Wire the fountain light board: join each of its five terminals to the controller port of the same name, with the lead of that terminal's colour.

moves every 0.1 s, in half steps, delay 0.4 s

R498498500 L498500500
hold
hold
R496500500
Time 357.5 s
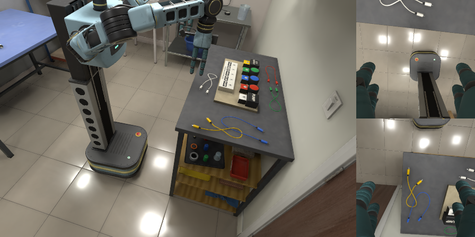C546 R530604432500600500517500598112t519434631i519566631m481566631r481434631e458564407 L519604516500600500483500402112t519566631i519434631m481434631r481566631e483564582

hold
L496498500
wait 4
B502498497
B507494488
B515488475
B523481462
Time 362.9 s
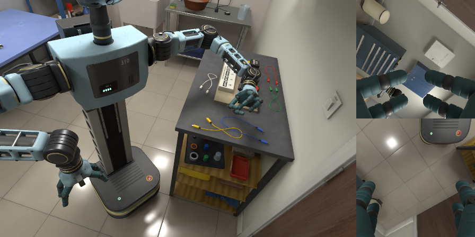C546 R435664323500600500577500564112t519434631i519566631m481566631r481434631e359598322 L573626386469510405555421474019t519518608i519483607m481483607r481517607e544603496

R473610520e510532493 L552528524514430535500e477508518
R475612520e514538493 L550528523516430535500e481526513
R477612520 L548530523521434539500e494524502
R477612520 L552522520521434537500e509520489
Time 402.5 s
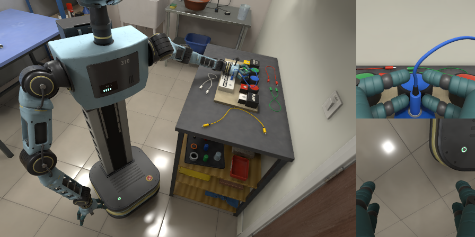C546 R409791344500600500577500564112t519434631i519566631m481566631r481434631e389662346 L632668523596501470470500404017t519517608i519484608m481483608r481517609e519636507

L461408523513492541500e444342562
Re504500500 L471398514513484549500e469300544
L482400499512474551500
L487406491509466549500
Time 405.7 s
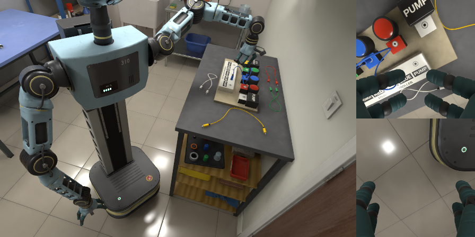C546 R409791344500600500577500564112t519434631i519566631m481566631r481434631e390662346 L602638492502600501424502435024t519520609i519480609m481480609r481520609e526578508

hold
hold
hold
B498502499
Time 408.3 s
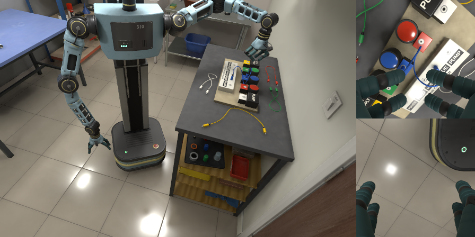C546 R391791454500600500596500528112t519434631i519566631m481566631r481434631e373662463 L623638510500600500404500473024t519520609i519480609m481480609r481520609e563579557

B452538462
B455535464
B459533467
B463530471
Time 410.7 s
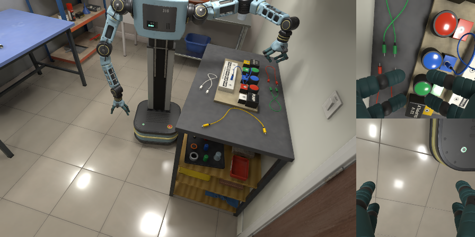C546 R408791540500600500600500496112t519434631i519566631m481566631r481434631e395662555 L655642515501600500400501505024t519520609i519480609m481480609r481520609e607584575

L526618492497508492500
L518590495
L512562495
L504534498500500496500
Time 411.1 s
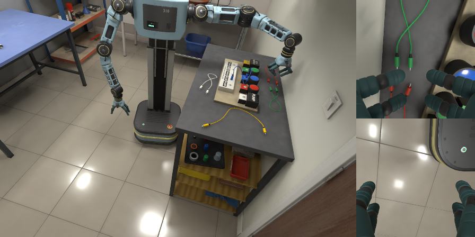C546 R408791540500600500600500496112t519434631i519566631m481566631r481434631e395662555 L667662510505600500401505509024t519520609i519480609m481480609r481520609e610598563

hold
hold
hold
hold
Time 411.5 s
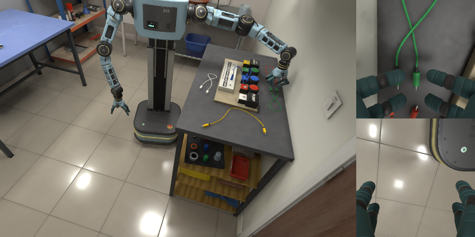C546 R408791540500600500600500496112t519434631i519566631m481566631r481434631e395662555 L671679508507600498401508512024t519520609i519480609m481480609r481520609e609608556

hold
hold
hold
hold
L494512500
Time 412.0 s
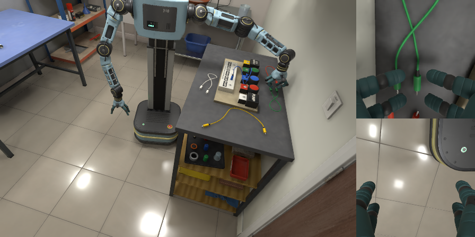C546 R408791540500600500600500496112t519434631i519566631m481566631r481434631e395662555 L671681508509600499401509512024t519520609i519480609m481480609r481520609e608609556

L492528501
L492542501
L494544502
L496538502
L494530502
L494518502
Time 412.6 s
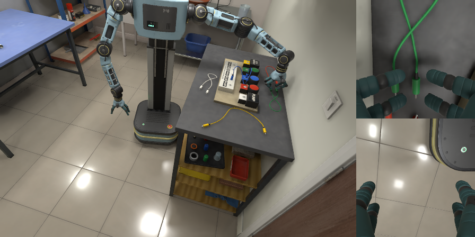C546 R408791540500600500600500496112t519434631i519566631m481566631r481434631e395662555 L671684508509600499401509512024t519520609i519480609m481480609r481520609e608610555

L490508503
L488502503
L488502503
L490506503
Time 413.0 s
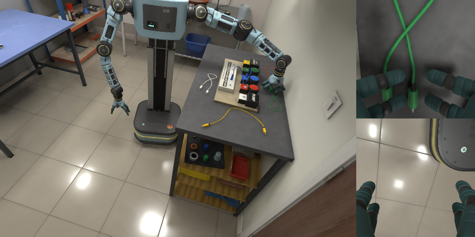C546 R408791540500600500600500496112t519434631i519566631m481566631r481434631e395662555 L670691508509600499401509512024t519520609i519480609m481480609r481520609e607613554

L494510502
L496510502
hold
Lt500501501
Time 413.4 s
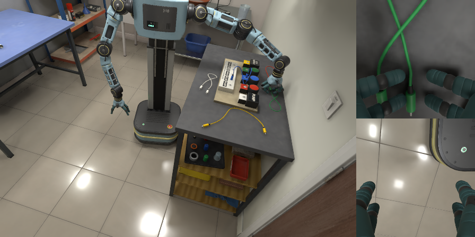C546 R408791540500600500600500496112t519434631i519566631m481566631r481434631e395662555 L669692508509600499401509512024t519520609i519480609m481480609r481520609e608612555

Lr500502502
Lt500502502
hold
Lt500497502i500505500m500505500r500497502
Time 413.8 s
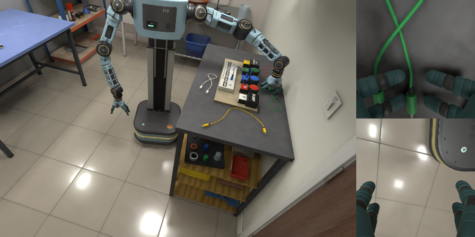C546 R408791540500600500600500496112t519434631i519566631m481566631r481434631e395662555 L668692508509600499401509512022t519519608i519480609m481480609r481518608e608613555

hold
Lt500496501m500499500r500496501
Lt500496501i500505500m500497500r500496501
Lt500496501i500505500m500497500r500496501
Lt500496501r500496501
Lt500496501i500505500r500496501
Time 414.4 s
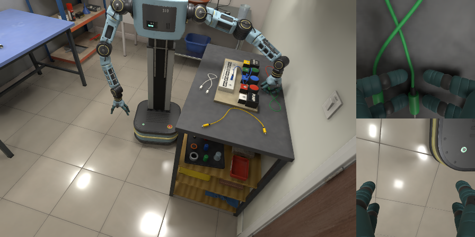C546 R408791540500600500600500496112t519434631i519566631m481566631r481434631e395662555 L668692508509600499401509512016t519516608i519484609m481484609r481516608e608613555

Lt500496501i500505500r500496501
Lt500496501i500505500r500496501
L500504502t500496501i500505500r500502501
Lt500496501i500505500
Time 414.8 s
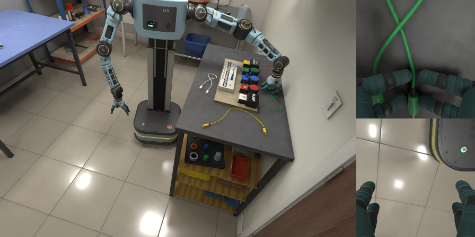C546 R408791540500600500600500496112t519434631i519566631m481566631r481434631e395662555 L668693508509600499401509512006t519510608i519488609m481481609r481511608e608613555

Lt500500501i500501499r500500501
Lt500496496i500508494m500509495r500491495
Lt500491492i500515487m500517489r500484489
Lt500488489i500519481m500521484r500481483
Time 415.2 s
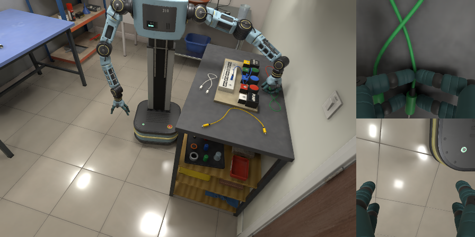C546 R408791540500600500600500496112t519434631i519566631m481566631r481434631e395662555 L668692508509600498401509512000t519506609i519492609m481480609r481508608e608613555

Li500518483m500519485r500483484
L498498502r500483485
L498490502i500517484
L500476502
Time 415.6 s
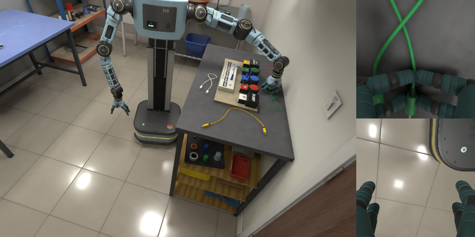C546 R408791540500600500600500496112t519434631i519566631m481566631r481434631e395662555 L668693508509600499401509512000t519505607i519493608m481483608r481506607e608613555

L498460502
L494434502
L488402505
L484376507
L481362509496496502500
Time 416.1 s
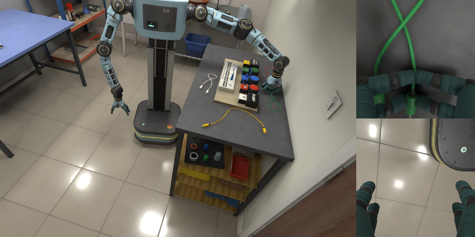C546 R408791540500600500600500496112t519434631i519566631m481566631r481434631e395662555 L669692508509600499401509512000t519504607i519494607m481483608r481506607e608612555

L473360510492492507500
L463362513489486509500
L445372518485482511500
L424384525483480511500
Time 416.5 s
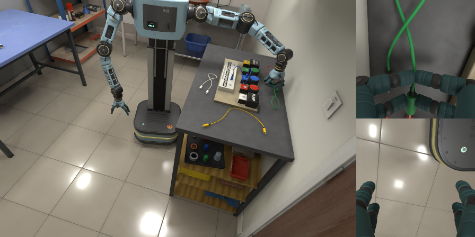C546 R408791540500600500600500496112t519434631i519566631m481566631r481434631e395662555 L667678508509600499401509512000t519504607i519494607m481483608r481506607e609602561

L406402533483480511500
L392422536483482511500
L398442533487486509500
L418460526490490507500
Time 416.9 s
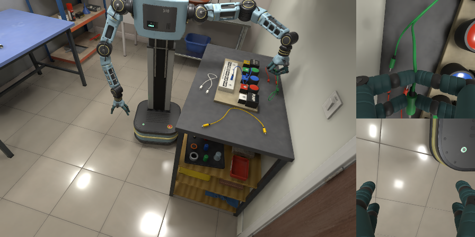C546 R408791540500600500600500496112t519434631i519566631m481566631r481434631e395662555 L662656510506600494400507506000t519505607i519494607m481483608r481506607e608587570

L447476518
L473488510
hold
hold
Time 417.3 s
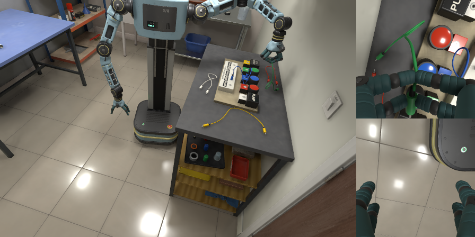C546 R408791540500600500600500496112t519434631i519566631m481566631r481434631e395662555 L646642514503599485400503495000t519505607i519494607m481483608r481506607e602574585

L496498500500500502500
hold
hold
L498498502
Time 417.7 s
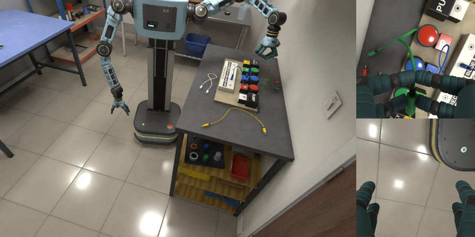C546 R408791540500600500600500496112t519434631i519566631m481566631r481434631e395662555 L640639516502598483400501492000t519505607i519494607m481483608r481506607e598571590

hold
B496499500
B486497500
B471495500
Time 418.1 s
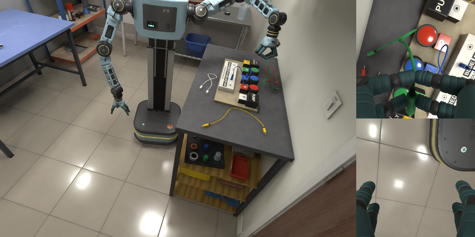C546 R408791540500600500600500496112t519434631i519566631m481566631r481434631e395662555 L639639516501599483400500492000t519505607i519494607m481483608r481506607e599571590

B457493499
B447491499
B442490499
B443490499
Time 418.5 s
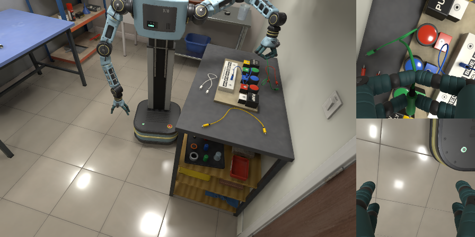C546 R408791542500600501600500496112t519434631i519566631m481566631r481434631e394662557 L639639517501599483400500492000t519505607i519494607m481483608r481506607e598571592

Li500516485 B449491499
B459492500
B472495500
B487498500
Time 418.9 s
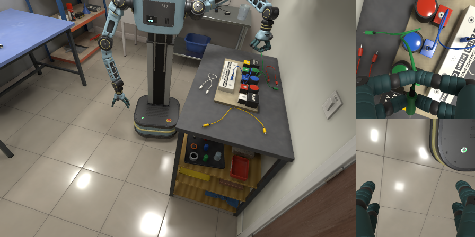C546 R405791564500600500600500496112t519434631i519566631m481566631r481434631e391662578 L636638540501598483400500493000t519505607i519494607m481483608r481506607e595571613

hold
hold
hold
hold
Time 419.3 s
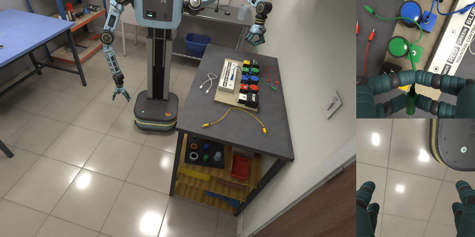C546 R402791582500600500600500496112t519434631i519566631m481566631r481434631e389662596 L633638558501598482400500493000t519505607i519494607m481483608r481506607e593571631

hold
hold
hold
hold
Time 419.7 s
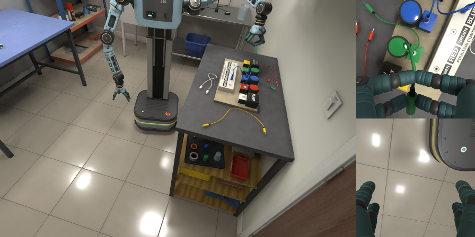C546 R402791582500600500600500496112t519434631i519566631m481566631r481434631e389662597 L634639557501599483400500493000t519505607i519494607m481483608r481506607e593571631

L487504489492498499500
L477510480480496497500
L464516468462490497500
L457520461445488494500
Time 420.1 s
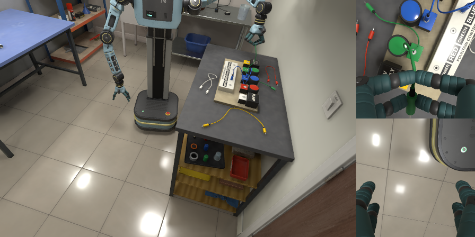C546 R402791583500600500600500496112t519434631i519566631m481566631r481434631e389662597 L634639558501599483400500493000t519505607i519494607m481483608r481506607e593571631

L455522461437484492500
L457522463433484491500
L462520467435484491500
L464516470439486490500
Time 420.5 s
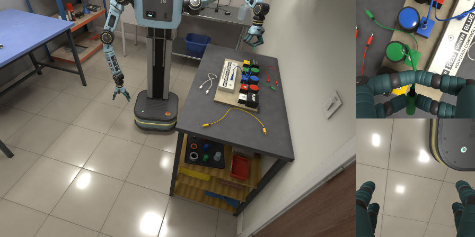C546 R402791583500600500600500496112t519434631i519566631m481566631r481434631e389662597 L631640554503597474400500491000t519505607i519494607m481483608r481506607e592571634

L468514476447488490500
L473512480455490491500
L477510482461492491500
L477510482463494493500e502444438
